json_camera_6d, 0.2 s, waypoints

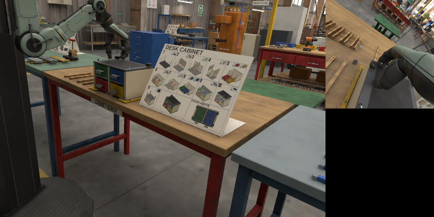R -244 -280 1305, -11 94 32, 79 -12 61, 54, tips 19 20 149, 31 94 150, 8 92 150, -13 49 80. Base. Camera 1233, 6 -94 -34
{"arm": {"position": [-0.244, -0.280, 1.305], "rotation": [-0.608, -0.313, 0.730, 0.787, -0.115, 0.606], "gripper": 0.054, "thumb": [0.019, 0.020, 0.149], "index": [0.031, 0.094, 0.150], "middle": [0.008, 0.092, 0.150], "ring": [-0.013, 0.049, 0.080]}, "base": [0.000, 0.000, 0.000]}

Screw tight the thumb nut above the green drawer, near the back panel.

{"arm": {"position": [-0.235, -0.284, 1.319], "rotation": [-0.603, -0.310, 0.735, 0.791, -0.112, 0.602], "gripper": 0.052, "thumb": [0.019, 0.020, 0.149], "index": [0.031, 0.091, 0.150], "middle": [0.008, 0.090, 0.150], "ring": [-0.013, 0.049, 0.080]}, "base": [0.000, 0.000, 0.000]}
